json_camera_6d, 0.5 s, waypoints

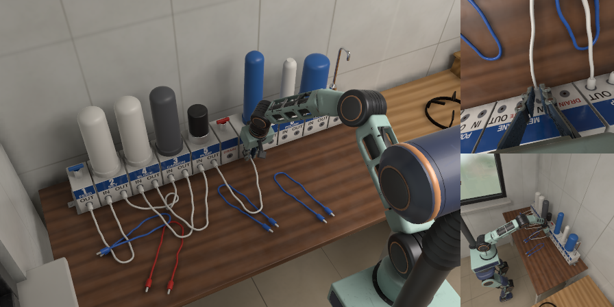R 70 4 1685, -11 43 89, -91 31 -27, 14. Base. Camera 1298, -1 -68 -74
{"arm": {"position": [0.070, 0.004, 1.685], "rotation": [0.394, 0.845, -0.361, -0.912, 0.310, -0.268], "gripper": 0.014}, "base": [0.000, 0.000, 0.000]}

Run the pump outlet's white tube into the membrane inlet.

{"arm": {"position": [0.068, 0.000, 1.689], "rotation": [0.394, 0.846, -0.360, -0.912, 0.311, -0.269], "gripper": 0.000}, "base": [0.000, 0.000, 0.000]}
